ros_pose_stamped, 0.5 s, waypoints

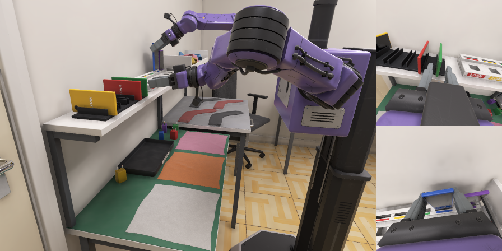R 701 -278 1205, 81 -1 -58, -1 -100 -1, 64. L 574 117 1110, 98 -2 -18, -2 -100 0, 32. Base. Camera 310 873 1254, 18 -92 -35, -98 -19 2
right_pose: {position: {x: 0.7013, y: -0.2782, z: 1.2049}, orientation: {x: 0.889, y: -0.006, z: 0.458, w: 0.000}}
right_gripper: {position: 0.0637}
left_pose: {position: {x: 0.5740, y: 0.1172, z: 1.1101}, orientation: {x: 0.767, y: -0.007, z: 0.641, w: 0.007}}
left_gripper: {position: 0.0321}
base: {forward: 0.0000, left: 0.0000, turn_left: 0.000}

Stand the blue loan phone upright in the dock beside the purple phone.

right_pose: {position: {x: 0.7001, y: -0.2778, z: 1.1971}, orientation: {x: 0.889, y: -0.006, z: 0.458, w: 0.000}}
right_gripper: {position: 0.0537}
left_pose: {position: {x: 0.5738, y: 0.1174, z: 1.1103}, orientation: {x: 0.767, y: -0.007, z: 0.641, w: 0.007}}
